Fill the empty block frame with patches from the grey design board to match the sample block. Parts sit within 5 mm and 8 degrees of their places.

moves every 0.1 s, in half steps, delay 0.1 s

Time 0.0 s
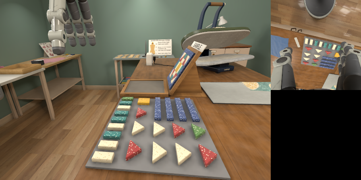C521 R457502355500600500496500600152t500408676i530590678m500590678r470590678e359418358

hold
B504500504
B515500513
B530501525
B543501535
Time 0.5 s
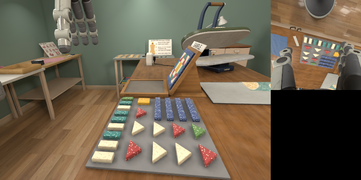C521 R463501361501600500492500600152t500408676i530590678m500590678r470590678e366418360

R506502505 B552502541
B557502546
R500500502 B557502546
B552502542
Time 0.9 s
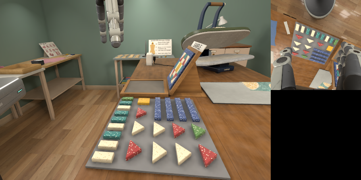C521 R486502383500600500479500598152t500408676i530590678m500590678r470590678e389418369

B544502536
B532501526
B517500513
R495498494
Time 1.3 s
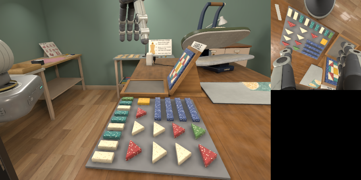C521 R499502398500600500471500596152t500408676i530590678m500590678r470590678e403418376

hold
hold
hold
hold
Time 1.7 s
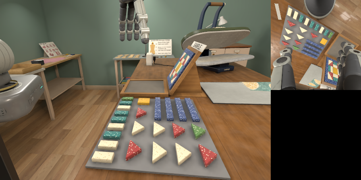C521 R498502397500600500471500596152t500408676i530590678m500590678r470590678e403418376

hold
hold
Ri500506497r500506497
Ri500517492r500517492
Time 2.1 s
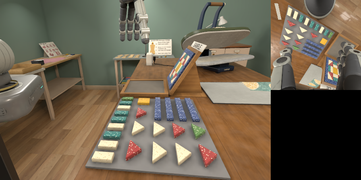C521 R498502397500600500471500596152t500408676i530591678m500590678r470591678e403418376

Ri500522488r500522488
Ri500522487r500522487
Ri500517488r500517488
Ri500513490r500513490
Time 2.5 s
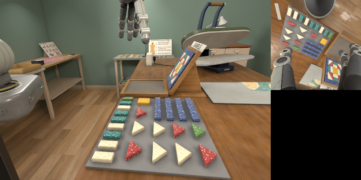C521 R498502397500600500471500596152t500407676i530617664m500590678r470617664e403418376

hold
Ri500504496r500504496
Rt500504500m500496500
R500502500t500512500m500488500
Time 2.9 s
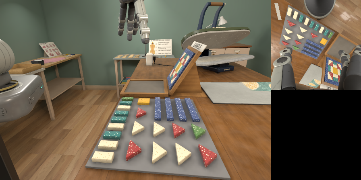C521 R498502397500600500471500596152t500408676i530622660m500589678r470622660e403418376

R502506501500498500500
R504514499500494500500t500510499m500490499
R506522500500490500500t500508499m500490499
R509528499500486500500t500507500m500489500
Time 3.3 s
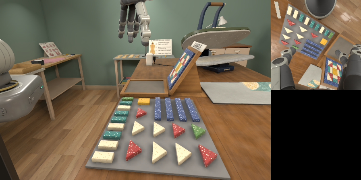C521 R499505397500600500467500594129t500422676i530620661m500574678r470620661e404418376

R509534499500482500500t500507500m500488500
R511540499500482500500t500507500m500487500
R511542499500482500500t500507500m500488500
R513540500502480501500t500508500m500488500
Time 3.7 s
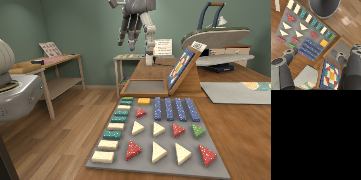C521 R501513397499600500454500589106t500430676i530620661m500559678r470620661e408419376

R513540500503480499500t500508499m500488500
R511542499501482498500t500509500m500488496
R511542499500482500500t500509499m500488490
R513542500500480500500t500510500m500487483
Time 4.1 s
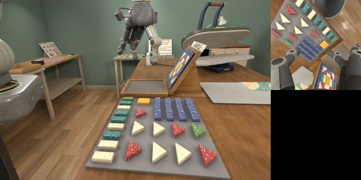C521 R504523397499600500441499581081t500439676i530620661m500543674r470620661e414421375

R513540500500480500500t500510500m500488486
R511540499500482500500t500510500m500489492
R511542499501482498500t500512494m500490498
R511542499501480498500t500512489m500494500
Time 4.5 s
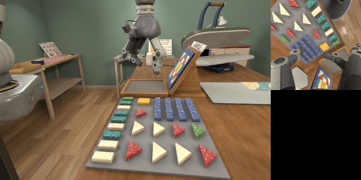C521 R507532397499600500430499571055t500451675i530620661m500529660r470620661e419423375

R511540499500480500500t500512485m500495500
R513542500500482500500t500512487m500496500
R513542500500482500500t500510492
R511542499500480500500t500507497
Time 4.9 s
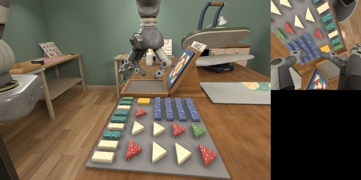C521 R509541397499600500420499560034t500466659i530620662m500523660r470620661e425426375

R511540499501480498500t500506499
R513540500503482499500t500505500
R513540500502482501500m500498499
R513542498500480500500t500505499i500503497m500494497r500503497
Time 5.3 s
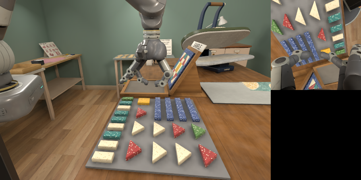C521 R512550397498600501412498548027t500472658i530620662m500522660r470620661e432430374

R511542499500480500500t500501500i500505495m500498499r500505495
R511540499500482500500t500503499i500503497m500495498r500503497
R511540499501482498500t500501501i500505496m500504502r500505496
R511542499501480498500
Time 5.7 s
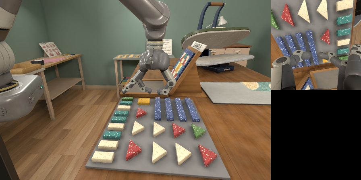C521 R515560397498600501406498534020t500475657i530618663m500518658r470618663e438434373

R511540499500480500500
R513538500500482500500i500504496r500504496
R510534501500484500500
R508526501500488500500i500503497r500503497
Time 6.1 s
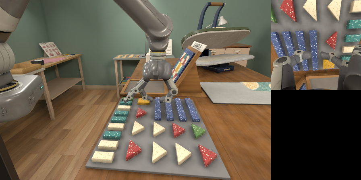C521 R517568397498600500402498520024t500475658i530622660m500523660r470622660e444439372

R506522500501490498500i500505496r500505496
R504516499501494498500
R501510498500496500500i500503497r500503497
hold
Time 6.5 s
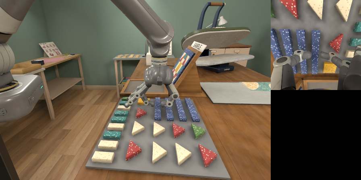C521 R518572396498600500401498514024t500475658i530625656m500523660r470625656e446441371

hold
hold
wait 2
R503502511
R504506522
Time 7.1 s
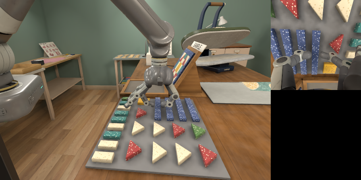C521 R518572397498600500401498514024t500475658i530625656m500523660r470625656e446442372

R504510528
R504512526500498500500
R503512518
R501510511
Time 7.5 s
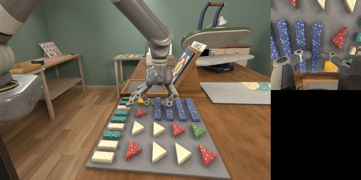C521 R519575403498600500401498514024t500475658i530625656m500523660r470625656e449444374

R501506504
hold
R500502500
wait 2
Rt500505500m500495500
hold
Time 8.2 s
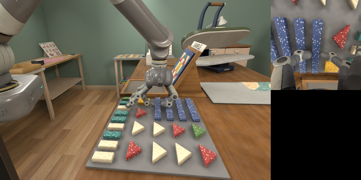C521 R519575403498600500401498514024t500476658i530625656m500523660r470625656e449444375

Rm500495500
Rt500500499m500498500
Rt500500499i500497502m500496498r500498502
Ri500493506r500493506
Rt500502499i500493506m500495498r500493506
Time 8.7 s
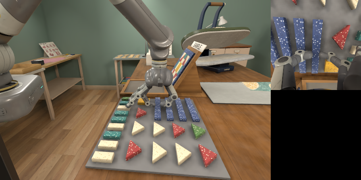C521 R519576403498600500401498514018t500478658i530623658m500519661r470624657e449444375

R500498500i500493505m500496498r500492506
R500492500i500492506r500492506
R500484500i500492506r500492506
R501476503r500492505
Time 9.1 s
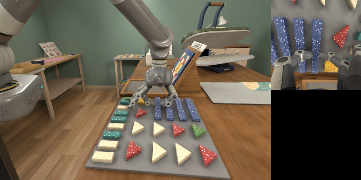C521 R519574403498600500401498514018t500478658i530614665m500519660r470615664e448443374

R501466509i500495504r500494504
R503460524
R503462543
R505470564i500500499r500499501
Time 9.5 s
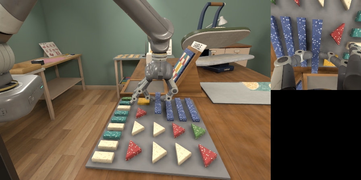C521 R520567407498600500401498514018t500478658i530609669m500519660r470609669e446441376

R508482582
R508492593i500500499
R509498599i500499501r500499500
R507500603
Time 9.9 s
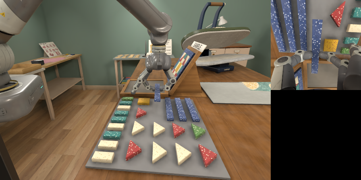C521 R521563425498600500401498514018t500478658i530608669m500519660r470608670e449445386

R509500605
R509502604
R509508604
R509512599
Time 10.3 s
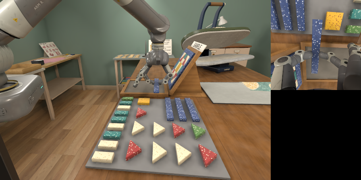C521 R523564448498600500401498514018t500478658i530607670m500519660r470607670e453454398

R507516592
R506518580
R505516564
R505512545
